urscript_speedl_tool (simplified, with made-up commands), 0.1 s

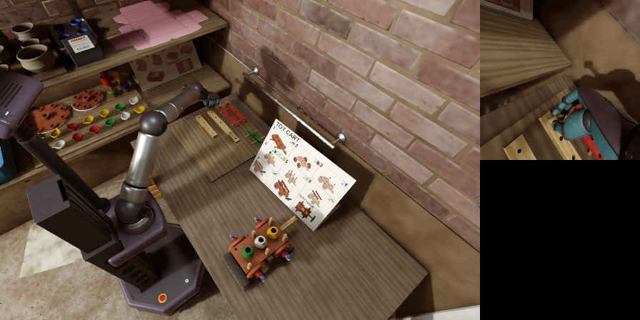R -176 996 1097, 0 100 0, 48 0 88, 5, tips 15 35 124, 24 56 126, 6 54 125, -9 40 59, -21 40 53. Base. Camera 1865, 0 81 59, 100 1 0

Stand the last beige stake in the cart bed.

speedl(in_tool([-0.043, -0.041, -0.115, 0.01, 0.00, 0.04]), a=5)
rq_move(255)
set_thumb([0.000, 0.000, 0.000])
set_index([0.000, 0.000, 0.000])
set_middle([0.000, 0.000, 0.000])
set_ring([0.000, 0.000, 0.000])
set_little([0.000, 0.000, 0.000])
set_base([0.000, 0.000, 0.00])
